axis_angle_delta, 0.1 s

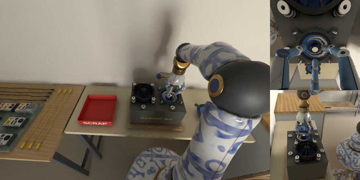R 481 -30 215, 0 1 -100, 86 -51 0, 50, tips 0 -36 147, 27 16 147, -27 15 147. Base. Camera 20 155 711, 69 4 -73, 5 -100 0

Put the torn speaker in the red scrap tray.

position: 0.0 0.1 -2.1; rotation: -0.70 -0.70 0.15 0.1; gripper: 4.1; thumb: 0.0 0.4 -0.2; index: -0.7 -0.5 -0.3; middle: 0.7 -0.4 -0.3
base: 0.0 0.0 0.0
